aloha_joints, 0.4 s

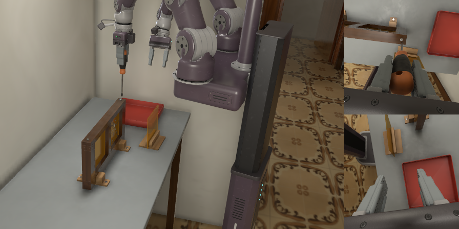R joints 27 40 18 100 30 42 26, 390 -271 312, -8 42 -90, 98 19 0, 54. L joints -30 34 13 90 0 41 -141, 440 -34 384, 0 0 -100, 14 -99 0, 33. Torso joints 933. Base. Camera -326 1354 928, 32 -84 -44, -92 -39 8
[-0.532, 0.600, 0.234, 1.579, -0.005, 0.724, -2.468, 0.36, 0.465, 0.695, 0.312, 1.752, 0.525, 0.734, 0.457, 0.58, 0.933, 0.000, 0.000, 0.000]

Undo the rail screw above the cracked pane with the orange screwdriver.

[-0.521, 0.624, 0.253, 1.573, -0.001, 0.682, -2.762, 0.00, 0.465, 0.694, 0.312, 1.753, 0.525, 0.733, 0.456, 0.58, 0.933, 0.000, 0.000, 0.000]
